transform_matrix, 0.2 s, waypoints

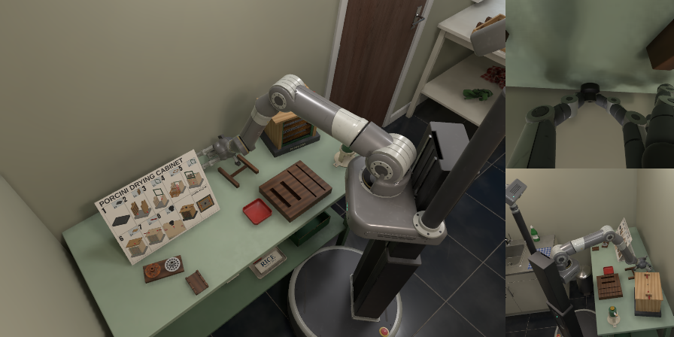R 731 -390 32, 63 -40 -67, 57 82 5, 14, tips 0 -20 175, 30 118 163, 0 18 177, -30 117 164. Base. Camera 372 781 1357, 9 -63 -77, -99 -12 -1
matrix: -0.525 0.574 0.629 0.731 0.413 0.818 -0.401 -0.390 -0.744 0.050 -0.666 0.032; gripper: 0.014; thumb: 0.000 -0.020 0.175; index: 0.030 0.118 0.163; middle: 0.000 0.018 0.177; ring: -0.030 0.117 0.164
base: 0.000 0.000 0.000

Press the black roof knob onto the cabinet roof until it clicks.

matrix: -0.525 0.573 0.629 0.731 0.413 0.818 -0.401 -0.389 -0.744 0.050 -0.666 0.039; gripper: 0.000; thumb: 0.000 -0.004 0.169; index: 0.030 0.110 0.169; middle: 0.000 -0.005 0.167; ring: -0.030 0.109 0.170
base: 0.000 0.000 0.001
